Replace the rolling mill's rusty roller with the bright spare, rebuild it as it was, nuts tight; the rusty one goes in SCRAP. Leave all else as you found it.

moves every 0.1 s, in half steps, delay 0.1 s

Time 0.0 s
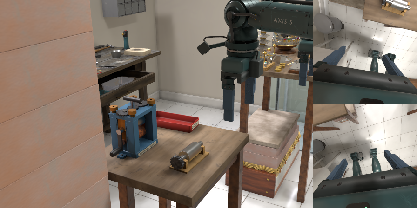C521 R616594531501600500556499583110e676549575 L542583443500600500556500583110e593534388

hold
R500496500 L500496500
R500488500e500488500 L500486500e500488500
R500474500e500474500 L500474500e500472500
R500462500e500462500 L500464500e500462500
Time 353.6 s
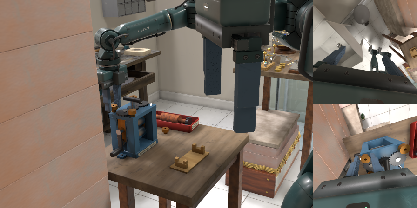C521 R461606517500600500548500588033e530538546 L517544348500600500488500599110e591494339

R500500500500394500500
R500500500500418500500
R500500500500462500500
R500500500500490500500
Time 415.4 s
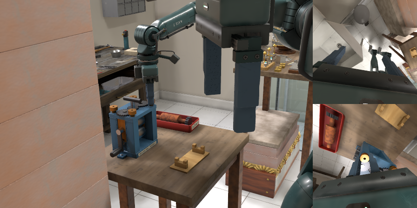C521 R490606530500600500503500400024e550534571 L517544348500600500488500599110e591494339

R500500498500600500500
R501500496500602500500
R501500496500602500500
R501500494500598500500e498494498
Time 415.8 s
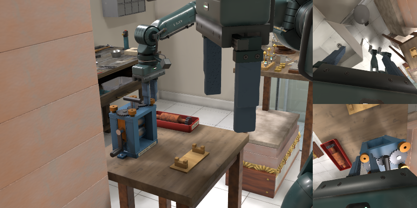C521 R490606530500600500433500426024e550533571 L517544348500600500488500599110e591494339

R501500494500600500500
R499500494500598500500
R499500494500600500500
R497500493498578502500
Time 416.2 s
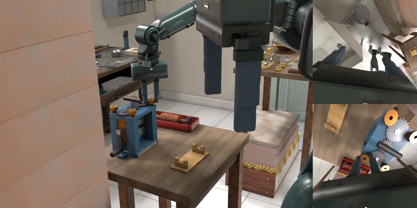C521 R490606530500600501401501483024e550533571 L517544348500600500488500599110e591494339

R497500493498538502500
hold
hold
R497500495500502500520
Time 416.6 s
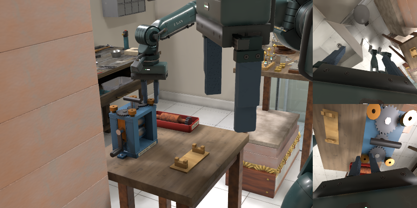C521 R490606530500600501402500518025e550533571 L517544348500600500488500599110e591494339

hold
hold
hold
hold
hold
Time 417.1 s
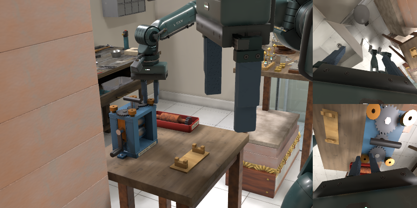C521 R490606530501600501402500519025e550533571 L517544348500600500488500599110e591494339

hold
hold
R500496502
R500474500e506486503
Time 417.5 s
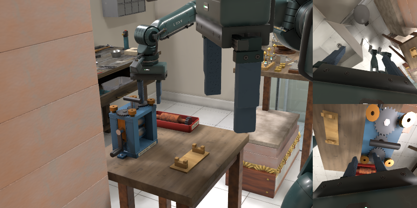C521 R490606529500600501402500519045e550533571 L517544348500600500488500599110e591494339

R502450498e511476506
R514438498
R531440496
R549454493
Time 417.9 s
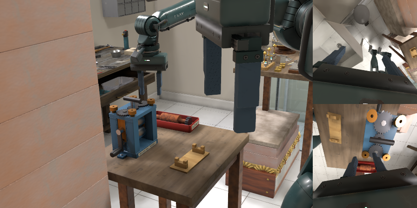C521 R491599529500600501402500519045e552529572 L517544348500600500488500599110e591494339

R562468489
R560476488
R549482493
R529490496498500500500
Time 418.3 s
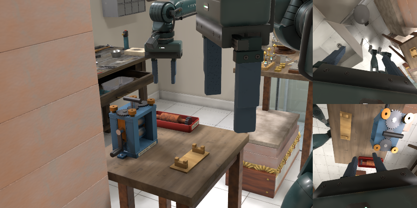C521 R504589527500600501402500519045e559529577 L517544348500600500488500599110e591494339

hold
hold
hold
hold
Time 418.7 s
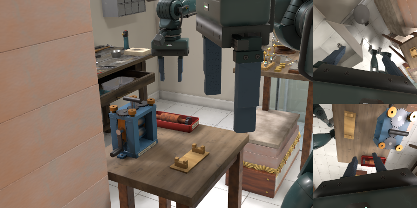C521 R507587527500600500402500519045e562529579 L517544348500600500488500599110e591494339

hold
hold
hold
hold
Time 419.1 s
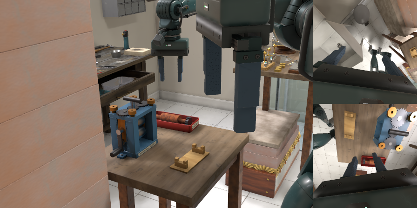C521 R507588527500600500402500519045e562529579 L517544348500600500488500599110e591494339

hold
hold
hold
hold
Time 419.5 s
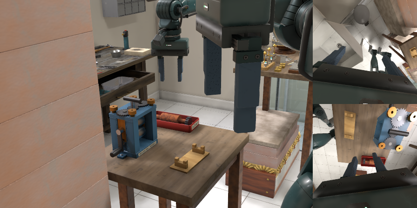C521 R507588527500600500402500519045e562529579 L517544348500600500488500599110e591494339

done
